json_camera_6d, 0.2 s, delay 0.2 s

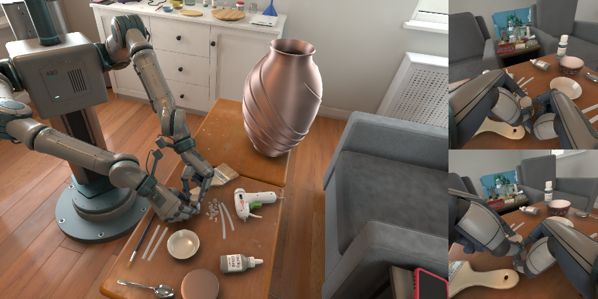R -90 169 782, 61 32 73, 47 59 -65, 12, tips 14 25 122, 15 67 123, 7 35 85, -8 30 76, -18 32 68. L -83 136 762, -19 96 20, -95 -23 19, 5, tips 16 -29 122, 16 -64 123, 7 -33 70, -8 -29 64, -17 -31 56. Camera 661, 5 -75 -65
{"right": {"position": [-0.090, 0.169, 0.782], "rotation": [0.638, -0.741, -0.209, 0.472, 0.591, -0.654], "gripper": 0.012, "thumb": [0.014, 0.025, 0.122], "index": [0.015, 0.067, 0.123], "middle": [0.007, 0.035, 0.085], "ring": [-0.008, 0.030, 0.076], "little": [-0.018, 0.032, 0.068]}, "left": {"position": [-0.083, 0.136, 0.762], "rotation": [-0.232, 0.158, -0.960, -0.953, -0.233, 0.192], "gripper": 0.005, "thumb": [0.016, -0.029, 0.122], "index": [0.016, -0.064, 0.123], "middle": [0.007, -0.033, 0.070], "ring": [-0.008, -0.029, 0.064], "little": [-0.017, -0.031, 0.056]}}

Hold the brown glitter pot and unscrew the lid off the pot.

{"right": {"position": [-0.090, 0.169, 0.782], "rotation": [0.638, -0.741, -0.209, 0.472, 0.591, -0.655], "gripper": 0.009, "thumb": [0.015, 0.027, 0.121], "index": [0.015, 0.066, 0.123], "middle": [0.007, 0.036, 0.084], "ring": [-0.008, 0.030, 0.075], "little": [-0.018, 0.032, 0.068]}, "left": {"position": [-0.084, 0.137, 0.762], "rotation": [-0.234, 0.160, -0.959, -0.953, -0.234, 0.193], "gripper": 0.008, "thumb": [0.016, -0.028, 0.122], "index": [0.015, -0.067, 0.123], "middle": [0.007, -0.035, 0.082], "ring": [-0.009, -0.030, 0.072], "little": [-0.017, -0.031, 0.066]}}
